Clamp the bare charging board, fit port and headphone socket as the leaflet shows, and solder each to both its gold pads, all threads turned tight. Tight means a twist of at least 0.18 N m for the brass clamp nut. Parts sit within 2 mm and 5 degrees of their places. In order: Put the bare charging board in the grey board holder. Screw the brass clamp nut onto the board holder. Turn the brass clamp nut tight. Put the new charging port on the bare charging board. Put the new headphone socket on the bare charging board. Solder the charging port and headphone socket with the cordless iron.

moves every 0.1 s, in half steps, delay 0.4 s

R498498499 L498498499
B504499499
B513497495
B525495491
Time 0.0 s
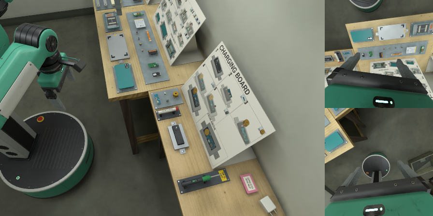C556 R423646359500600501497501400110e392604272 L456639472501600500503500600110e386597532

L505502496 B536493487
B545491484
R499500497 B550489482
B550490482
B547490483
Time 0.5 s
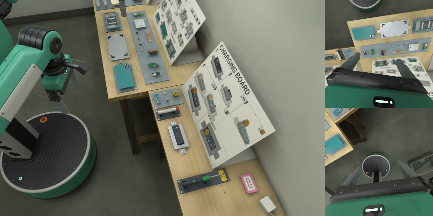C556 R429645356500600501495501400110e396604270 L464639467501600500505500600110e393597529

B540492485
B531494489
B519496493
hold
hold
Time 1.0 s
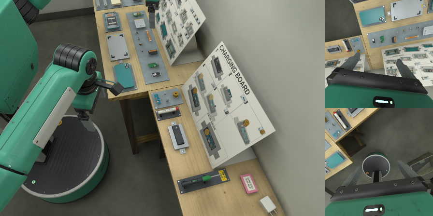C556 R453646340500600501488501401110e414603256 L496639449500600500511500599110e430597516

hold
hold
hold
hold
hold
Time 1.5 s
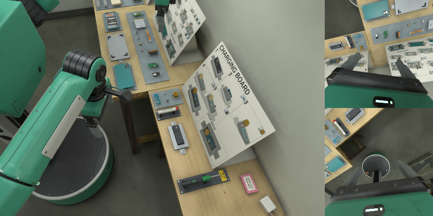C556 R456645337500600501487501401110e417603254 L499638446501600500512500599110e436597513

hold
hold
hold
L496524482500514500492
L494550462500530500477
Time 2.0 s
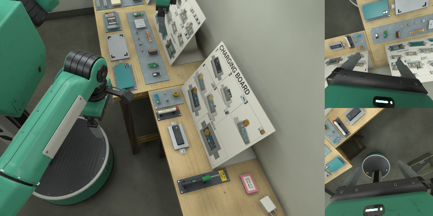C556 R457646337500600501487501401110e417604254 L500639446501600500513500599110e436597513

L490576444500546500500
L487588433500554500486e535526471
L486598428500558500500
L488598429500558500486
L489600427498560499500
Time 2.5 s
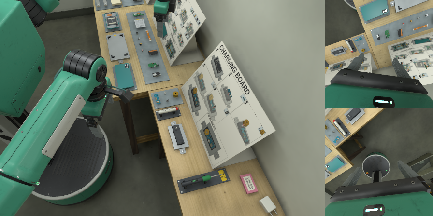C556 R457646337500600501487501401110e417604254 L500648439500600500531500595087e440601511

L489600427498560499485e544542451
L488600429500560500500e542540446
L488598429500558500489e542546443
L489596434498554499500e537548443
L490592444498546499500
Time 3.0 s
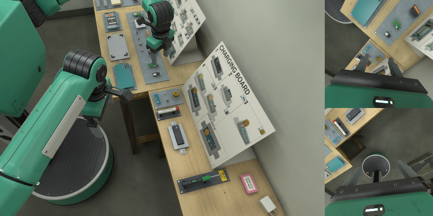C556 R457646337500600501487501401110e417603254 L497675420500600500576500565044e451610500

L494580467500528500500
L495560485498512499500
L497534498498504499500
hold
hold
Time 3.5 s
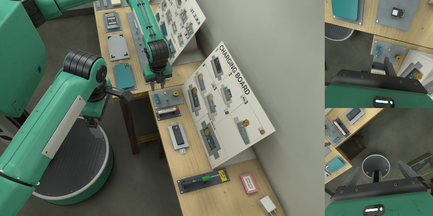C556 R457646337500600501487501401110e417604254 L495700405500600501596500527033e459622487

hold
hold
hold
L497496501
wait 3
L498518499500500500495
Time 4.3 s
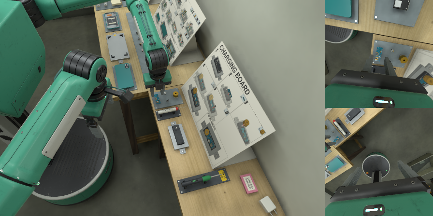C556 R457646337500600501487501401110e417604254 L495705404500600500597500525033e459625487

L498536496500500500494
L498542496e507516483
Re503504502 L498532499e505512487
L498516499
hold
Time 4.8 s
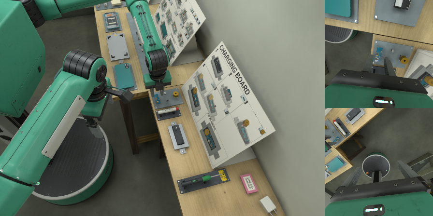C556 R457646337500600501487501401110e417604254 L495708404500600500597500525027e460627486

hold
hold
hold
L499500502
hold
hold
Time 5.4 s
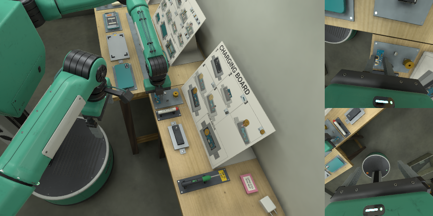C556 R457646337500600501487501401110e417604254 L495713404500600500597500525027e460628485

hold
L497498501500500500497
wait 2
L498498499500500500497
hold
L497498501500500500497
L499498502
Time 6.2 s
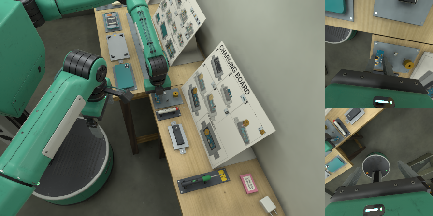C556 R457646337500600501487501401110e417604254 L495713404500600500597500525024e460628485

hold
hold
hold
L497470501
L500444496
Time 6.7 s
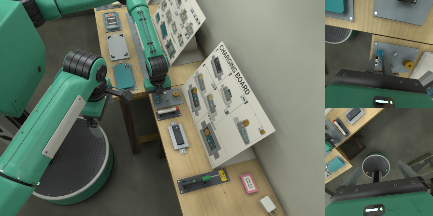C556 R457646337500600501487501401110e417604254 L495713404500600500597500525019e460628485

L511432472
L524440445
L539462416e527490416
L546484399e530500391
L548498391e526512381
L549500394e519518377
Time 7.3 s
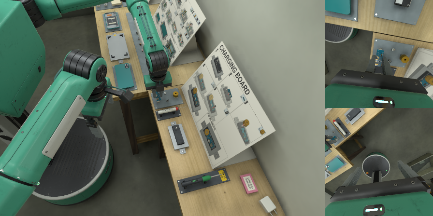C556 R457646337500600501487501401110e417604254 L496703400500600500597500525019e462624481

L550498392
L549502394
L542510409
L533524427
L520536456
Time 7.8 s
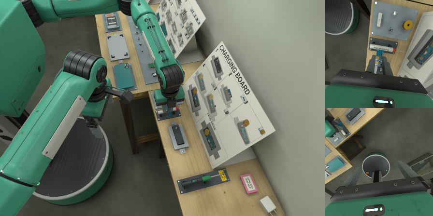C556 R457646337500600501487501401110e417604254 L509700374499600500597501525019e467626451

L508538486
L501524503
hold
hold
hold
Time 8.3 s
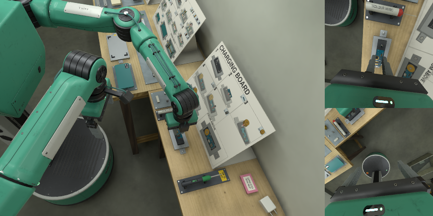C556 R457646337500600501487501401110e417604254 L518705354499600500597501525019e466634430

L500506500e497502489
L500512500
L500512500
L499508502
L499504502
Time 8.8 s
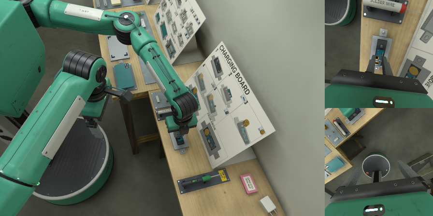C556 R457646337500600501487501401110e417604254 L518707355500600500597500525019e466634430

hold
hold
L498498503
hold
hold
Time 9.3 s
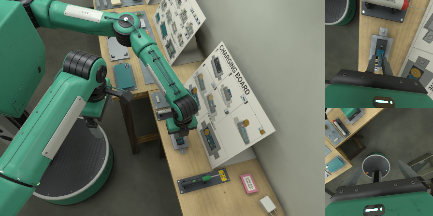C556 R457646337500600501487501401110e417604254 L518710354500600500597500525019e465635428

L498496503500498500500
hold
L496498502
L496500502
hold
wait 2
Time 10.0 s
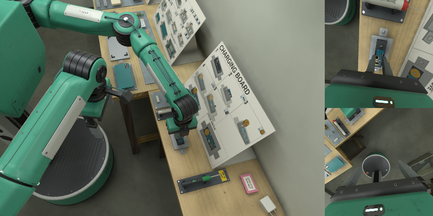C556 R457646337500600501487501401110e417604254 L518710354500600500597500526019e465635429

hold
hold
hold
L498498503
hold
hold
hold
L497496501
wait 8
L498498503500500500507
hold
hold
hold
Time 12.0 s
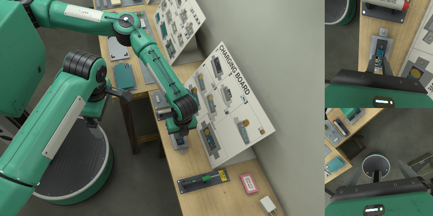C556 R457646337500600501487501401110e417604254 L518710354500600500597500526019e465635429

L497498501
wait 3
L497466505500498500500
L498438515500492500503
L498438556500464500500e511460561
L494466600500434500504e511464598
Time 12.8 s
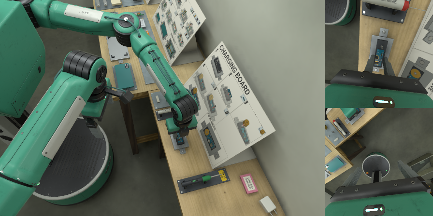C556 R457646337500600501487501401110e417604254 L518710354499600500597500526026e465635429

L495484630500416500500e506472623
L495496635500410500503e498482621
L495498635502408501500e489484616
L494500632502410501503
L492502627502414501500
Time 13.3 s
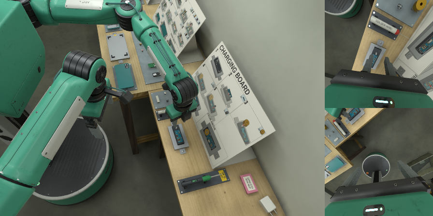C556 R457646337500600501487501401110e417604254 L518700372500600500578500562033e467626448

L493506613500424500500
L496524576500450500500e487510550
L496540535500476500500e496514516
L497532510
L496512502502498501500
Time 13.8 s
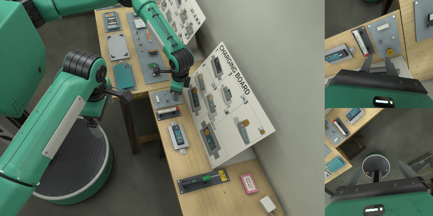C556 R457646337500600501487501401110e417604254 L517700405500600500511500599039e462623478

hold
L497496501500500500500
hold
hold
hold
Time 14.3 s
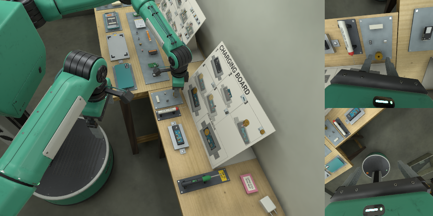C556 R457646337500600501487501401110e417604254 L516706410500600500500500600039e462624480

L499498497
hold
hold
hold
L499510502500500500497
L497522501
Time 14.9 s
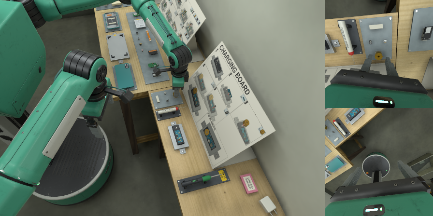C556 R457646337500600501487501401110e417604254 L517706409500600500500500600039e462625480

L497528501
L497526501
L500514500
hold
L497498501
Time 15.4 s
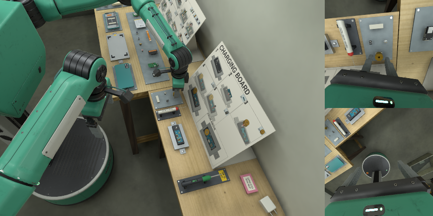C556 R457646337500600501487501401110e417604254 L517709409500600500500500600036e462627480

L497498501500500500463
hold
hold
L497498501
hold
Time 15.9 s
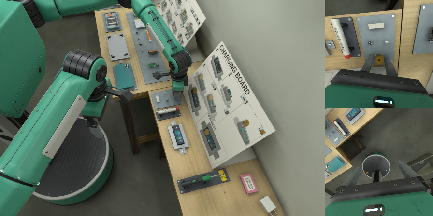C556 R457646337500600501487501401110e417604254 L517712409500600500500500600036e462628479

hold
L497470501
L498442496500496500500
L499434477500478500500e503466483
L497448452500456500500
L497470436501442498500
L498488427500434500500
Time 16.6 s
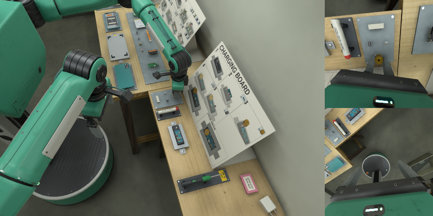C556 R457646337500600501487501401110e417604254 L517709409500600500500500600024e462626480

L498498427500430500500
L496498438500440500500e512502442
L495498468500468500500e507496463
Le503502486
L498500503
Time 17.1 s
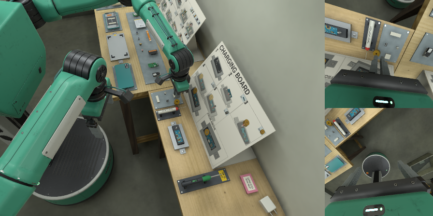C556 R457646337500600501487501401110e417604254 L517700395500600500455500589000e465622467

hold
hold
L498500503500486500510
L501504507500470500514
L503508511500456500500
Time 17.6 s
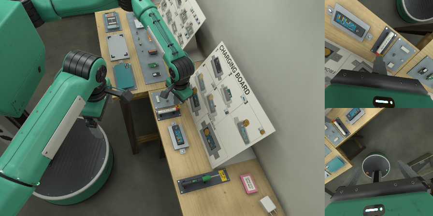C556 R457646337500600501487501401110e417604254 L516700389499600500438500578000e466621464

L505510512501446498509
L505510512501440498500e500504500
L503510511500438500509e499498497
L502510513500438500500
L503510511501444498504
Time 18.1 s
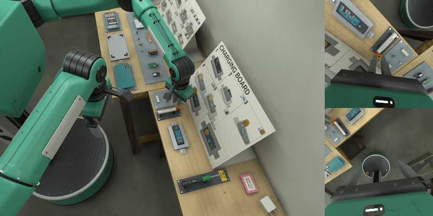C556 R457646337500600501487501401110e417604254 L517701390499600500421500561022e466622464

L503506511501454498500
L501506507500466500500
L500502504500482500500
hold
hold
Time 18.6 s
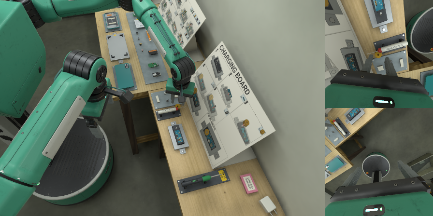C556 R457646337500600501487501401110e417604254 L518705393500600500401500512036e466622465

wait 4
L497498501
hold
L496498502
hold
hold
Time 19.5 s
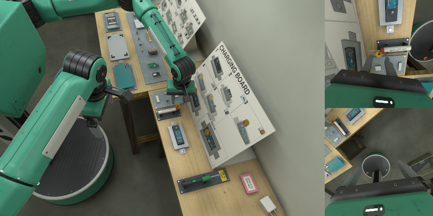C556 R457646337500600501487501401110e417604254 L519705394500600500400500500036e466622465

L499510502
L499522502
L497530501
L498528499
L497526501e501512489
L497524501
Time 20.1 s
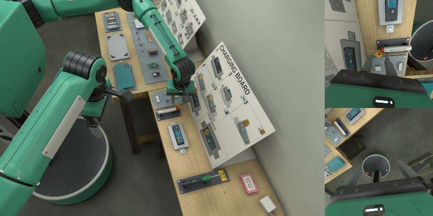C556 R457646337500600501487501401110e417604254 L518707394500600500400500500036e466623466

L497514501
hold
hold
L499498502498500499464
hold
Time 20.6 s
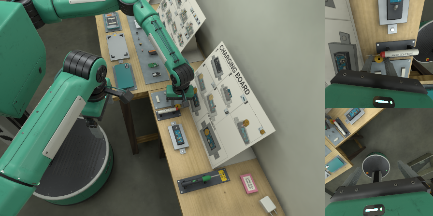C556 R457646337500600501487501401110e417604254 L518714394500600500400500500036e466627464

hold
L497498501
hold
hold
L497472501
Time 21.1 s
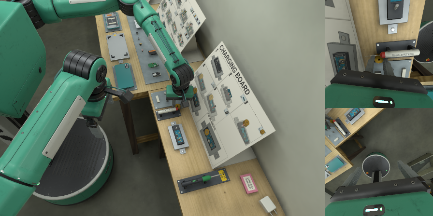C556 R457646337500600501487501401110e417604254 L518714394500600500400500500024e466627464

L498446496
L497428477
L493430455502502501500
L492452422502506501500e505484434
L490482400500506500500e508498410
L488502392500506500500
L490508405500506500500
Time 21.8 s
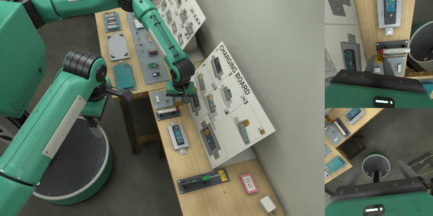C556 R457646337500600501487501401110e417604254 L518702389500600500400500501024e466621462

L492522438
L495532472498502499500
L498524496
hold
L497498501
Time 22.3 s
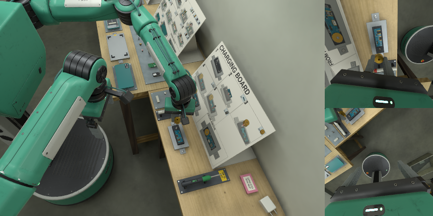C556 R457646337500600501487501401110e417604254 L516702365499600501400499506024e467624441

hold
hold
hold
hold
hold
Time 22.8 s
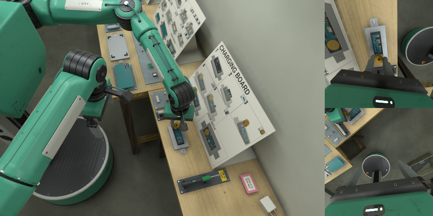C556 R457646337500600501487501401110e417604254 L516706364500600500400500506024e467626440

L498500503
L500504504
L500506504
L499506502
L499504502
L499504502
L499504502
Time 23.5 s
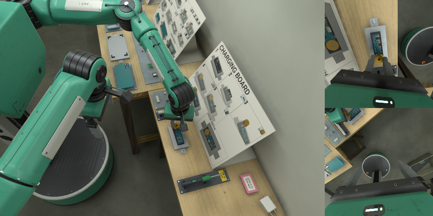C556 R457646337500600501487501401110e417604254 L516707364500600500400500506024e467627440

hold
L499502502
L499502502
L499498502
hold
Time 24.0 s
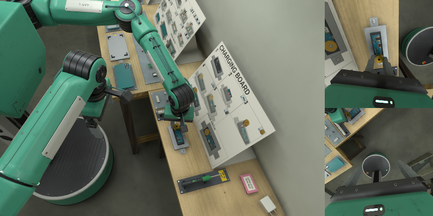C556 R457646337500600501487501401110e417604254 L516708364500600500400500506024e467628440

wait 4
L501498503498544499500
L501498503498588499500
L501498503498608499500e500510496
L500498500498608499500
L500498500498608499500
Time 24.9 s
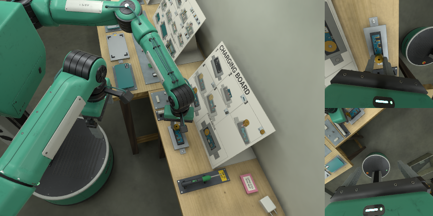C556 R457646337500600501487501401110e417604254 L516708364500600500400500509024e467629440

L500498500496608500500e500514500
L500498500496608500500
L498498499496608500500
L497498501497610498500e499510495
Re503500502 L497498501496608500500
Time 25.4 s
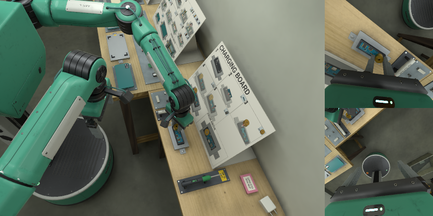C556 R457646337500600501487501401110e417604254 L516709364500600500443500582024e467631440

L497498501497608501500e500510491
L497498501497608501500
L496498502497608501500e499506497
L496498502497610501500
L496498502497610501500e499508497
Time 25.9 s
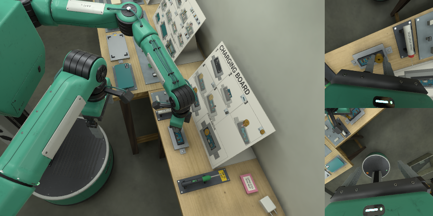C556 R457646337500600501487501401110e417603254 L516709363499600500538501592024e467633440

L496498502497610501500
L495498504497608501500e501506494
L495498504499608502500
L497498505499610502500
L497498505499610502500e499510497
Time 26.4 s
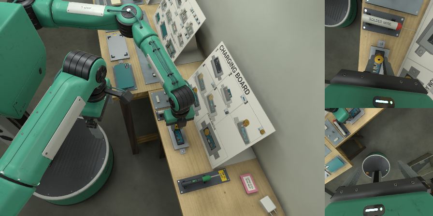C556 R457646337500600501487501401110e417605254 L516709363499600500600501509024e467634440

L497498505499610502500
L497498505500608500500e498504499
L499498506498608499500
L499498506497608501500e500500496
L499498506497610501500
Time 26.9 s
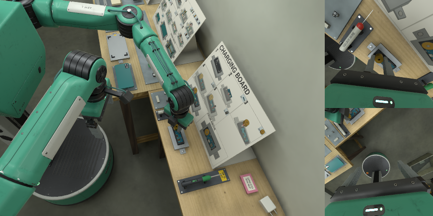C556 R457646337500600501487501401110e417605254 L515709363499600501562501421024e467636441

L500498504498602499500
L500498504498564499500
L500498504498524499500
hold
hold
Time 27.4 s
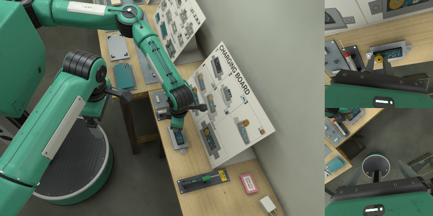C556 R457646337500600501487501401110e417604254 L515709364500600501468501405024e467636441

L498498503500498500510
L498498503500492500508
L499498502500454500500e499498493
L499498502500414500500
L497496501500394500500
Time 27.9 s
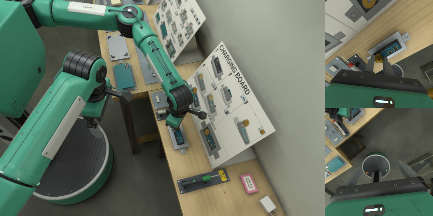C556 R457646337500600501487501401110e417604254 L515709364500600501450501413025e467636442

L497496501500390500500e500498491
L497498501503388499500
L499498502503388499500
L497500501500390500500e500502496
L499498502500390500500
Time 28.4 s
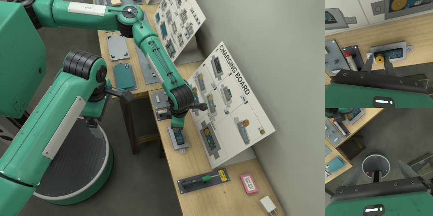C556 R457646337500600501487501401110e417604254 L515709364499600501509501400032e467635441

L499496502503390499500
L499498502502388501500e499500495
L497500501500390500500
L499498502503390499500e498498496
L497496501502390501500
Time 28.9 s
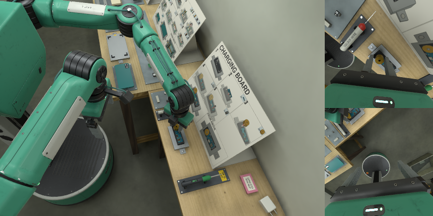C556 R457646337500600501487501401110e417605254 L516709364499600500589501455032e467635441

L497496501500388500500e500496496
L499500502500388500500
L499498502503388499500e499498495
L499498502502390501500
L499496502500390500500e500494496
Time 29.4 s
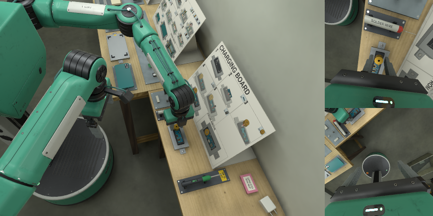C556 R457646337500600501487501401110e417605254 L516709364499600500591501542032e467634441

L499498502500390500500
L499498502503390499500
L497500501502390501500e500494491
L499498502500390500500
L499496502501388498500
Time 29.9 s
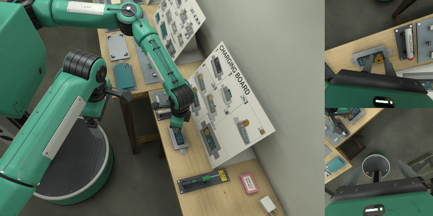C556 R457646337500600501487501401110e417605254 L516709364499600499502501600032e467632441

L498498503503390499500e498498492
L499498502502390501500
L497498501500396500467e500492488
L497498501500434500500
L499496502501484498500
